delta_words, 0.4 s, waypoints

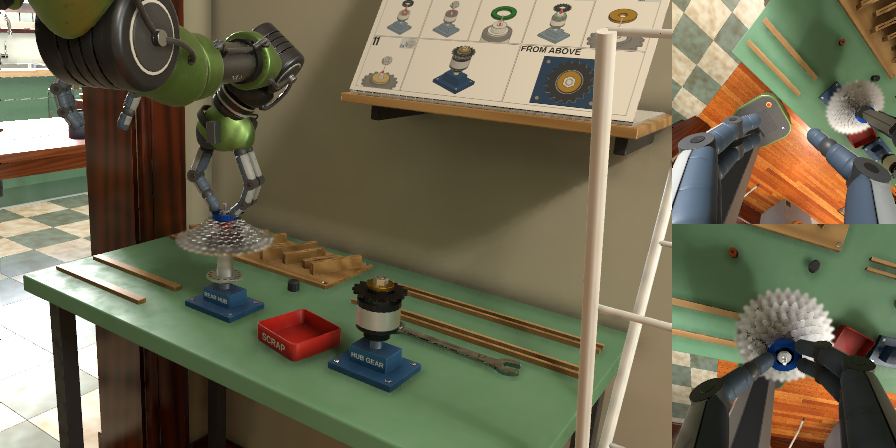R -157 273 1005, 1 100 0, 95 -1 -30, 23, tips 0 -19 143, 12 20 145, -12 21 146. L -344 150 1004, 0 100 0, 100 0 5, 50, tips 0 34 145, 12 -33 147, -12 -33 146. Base. Camera 435, 1 28 96, 100 -5 0

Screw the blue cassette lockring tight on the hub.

R left 1 down 2 cw 57 tipleft 1 close 15t500510496i500491497m500490497 L away 1 tipaway 0 open 1t500500500i500499500m500499500 B499500500
